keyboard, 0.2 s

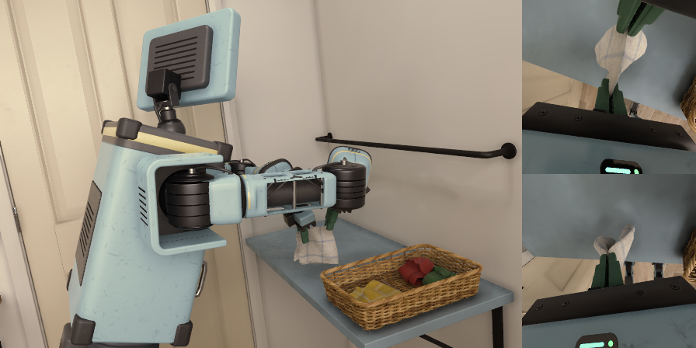R 162 404 1250, -29 94 21, 36 31 -88, 2. L 79 426 1226, 9 92 37, 37 31 -87, 3. Base. Camera 1352, -2 17 98, 99 13 0

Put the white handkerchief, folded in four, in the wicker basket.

R> x2 L> x3 B 2 -9 -0.3
